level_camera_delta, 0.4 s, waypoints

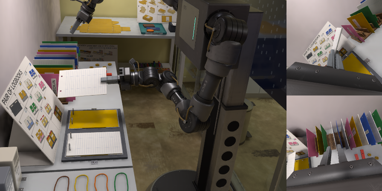R -334 454 1573, -57 82 -6, -11 0 99, 20. L -146 588 1274, -99 9 -6, 5 87 48, 2. Base. Camera 1616, 2 46 89, 100 -5 0

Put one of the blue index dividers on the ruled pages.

R487561535500498500500 L533553475465497498498 B500500500
